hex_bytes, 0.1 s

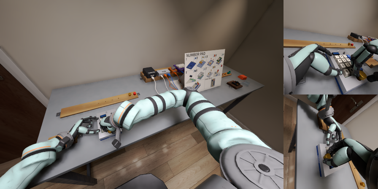R -113 438 192, 2 100 0, -92 2 39, 18, tips 13 24 105, 20 55 105, 5 54 105. L -188 455 226, 80 50 34, 39 0 -92, 37, tips 16 -5 105, 16 -73 106, 6 -37 61. Base. Camera 490, 6 70 71, 100 -8 0

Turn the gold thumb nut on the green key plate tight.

7FE7FA8038037FB588BA5800800800800800800800800800803801804800800800899800800800800800800800800800800800800
